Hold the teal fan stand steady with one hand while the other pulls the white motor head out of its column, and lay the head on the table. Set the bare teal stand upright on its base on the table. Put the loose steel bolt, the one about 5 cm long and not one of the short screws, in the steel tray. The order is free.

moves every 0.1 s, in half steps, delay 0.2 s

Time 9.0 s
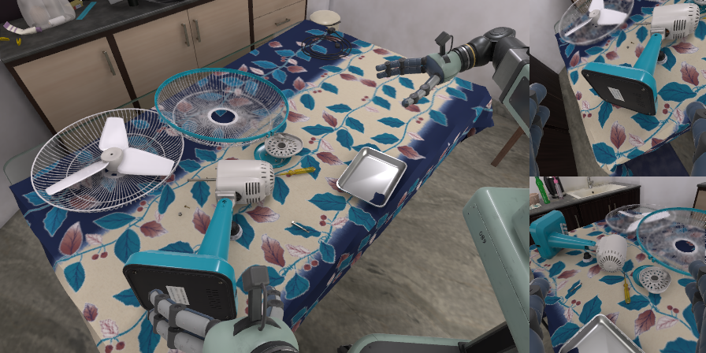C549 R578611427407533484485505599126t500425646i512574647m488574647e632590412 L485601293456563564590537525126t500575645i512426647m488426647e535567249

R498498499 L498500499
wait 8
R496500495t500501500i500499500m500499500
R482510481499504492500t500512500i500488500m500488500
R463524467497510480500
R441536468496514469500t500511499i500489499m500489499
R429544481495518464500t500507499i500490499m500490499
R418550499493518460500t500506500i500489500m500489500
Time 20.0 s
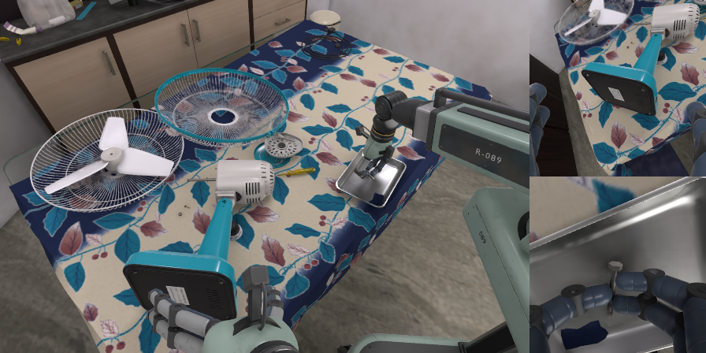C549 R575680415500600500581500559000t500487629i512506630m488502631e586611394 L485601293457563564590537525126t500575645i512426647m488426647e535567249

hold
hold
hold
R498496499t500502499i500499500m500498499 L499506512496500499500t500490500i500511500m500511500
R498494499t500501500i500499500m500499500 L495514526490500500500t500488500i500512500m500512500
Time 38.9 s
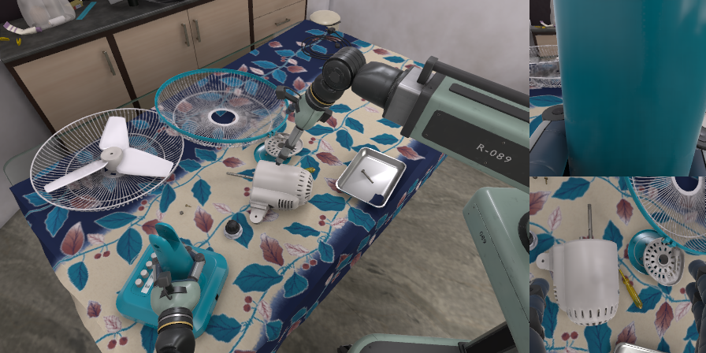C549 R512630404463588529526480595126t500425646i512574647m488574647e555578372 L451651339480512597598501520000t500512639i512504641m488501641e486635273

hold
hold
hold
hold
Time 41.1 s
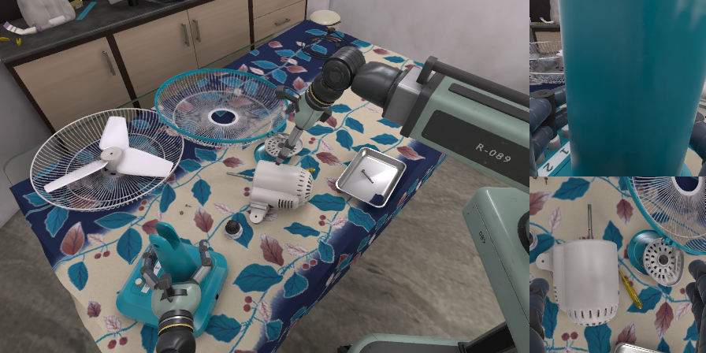C549 R512630404463588529526480595126t500425646i512574647m488574647e555578372 L452652338480513597598500520084t500553645i512452647m488451647e486635272

L509478462
L513466432
L518456410
L522452398
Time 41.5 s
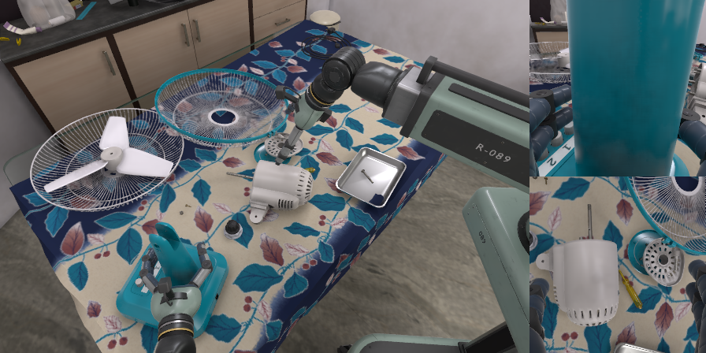C549 R512630405463588529526480595126t500425646i512574647m488574647e555578372 L453650334480514597598500520082t500550645i512452647m488451647e488632267

L522452394
L520454400
L520458407
L517466425
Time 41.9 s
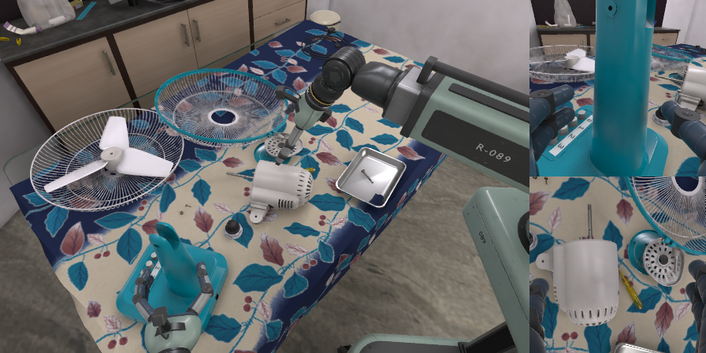C549 R512630404463588529526480595126t500425646i512574647m488574647e555578372 L456643317480514597598500521082t500550645i512452647m488451647e492625252

L512474444
L507484468
L502492484
hold
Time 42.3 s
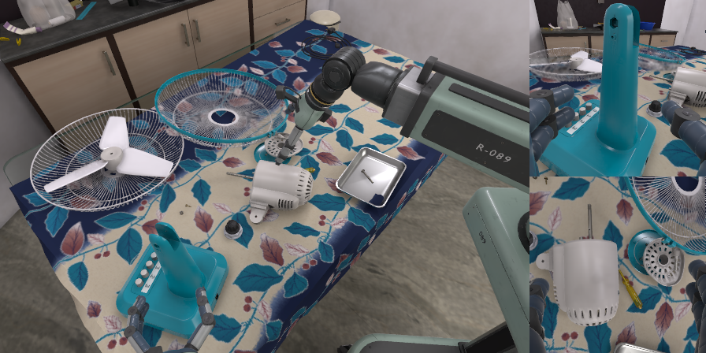C549 R512630404463588529526480595126t500425646i512574647m488574647e555578372 L459637304480514597598500520082t500550645i512452647m488451647e495621243

hold
hold
L500498500
hold
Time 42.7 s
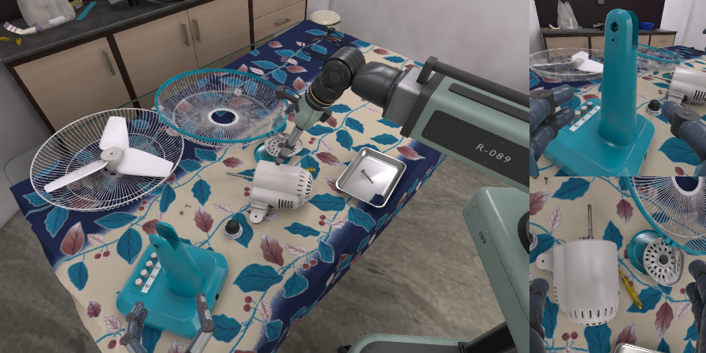C549 R512630404463588529526480595126t500425646i512574647m488574647e555578372 L459637303480514597598500520082t500550645i512452647m488451647e495621242

hold
hold
hold
hold
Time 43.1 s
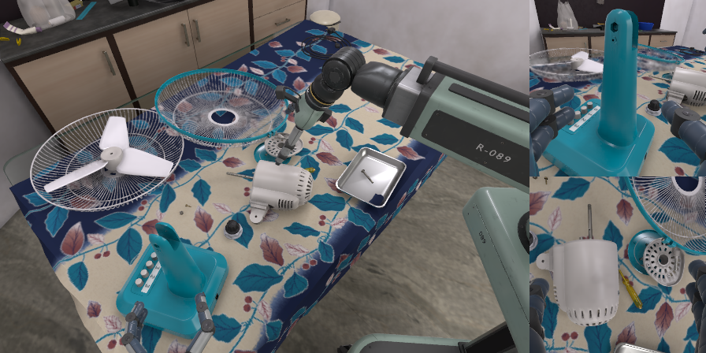C549 R512630404463588529526480595126t500425646i512574647m488574647e555578372 L459636303480513597598500520082t500550645i512452647m488451647e495621242

hold
hold
hold
hold
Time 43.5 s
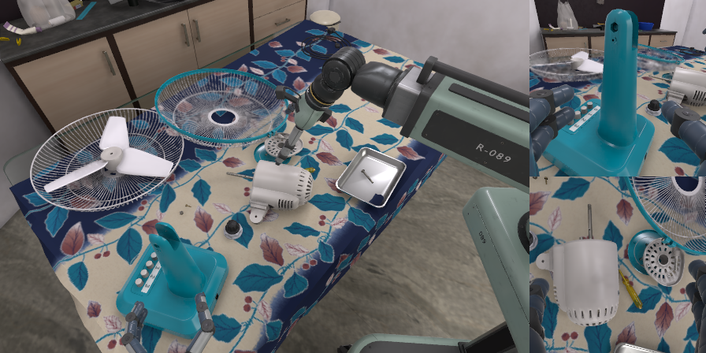C549 R512630404463588529526480595126t500425646i512574647m488574647e555578372 L459636303480513597598500520082t500550645i512452647m488451647e495621242

done
